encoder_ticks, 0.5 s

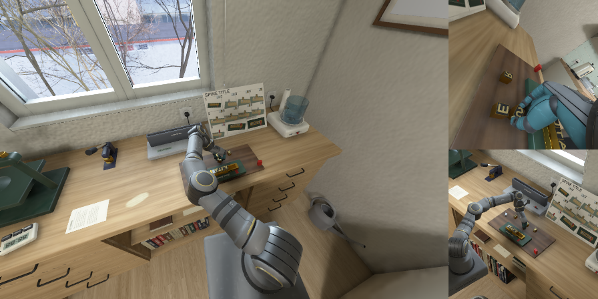R joints -45 82 -74 54 38 91 106, 553 58 35, 0 0 -100, -33 -94 0, 10, tips 13 22 105, 13 52 106, 5 37 60. Torso joints 570. Camera 19 143 683, 68 -14 -72, -20 -98 0
1531,2981,1211,2662,2479,3086,3251,10,13,22,105,13,52,106,5,37,60,570

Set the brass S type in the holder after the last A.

1458,2912,1168,2779,2454,3033,3115,0,13,35,101,15,41,102,5,37,56,571
